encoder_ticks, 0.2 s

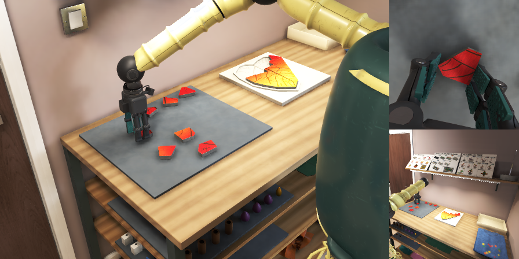R joints 109 0 50 76 -57 -59 -19, 804 167 34, 0 1 -100, -98 19 0, 52. Torso joints 596. Base. Camera -217 861 855, 60 -57 -56, -70 -71 -3
3288,2043,2622,2912,1400,1377,1836,52,596,0,0,2048

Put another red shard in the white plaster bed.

3297,2045,2625,2915,1405,1372,1835,44,596,0,0,2048
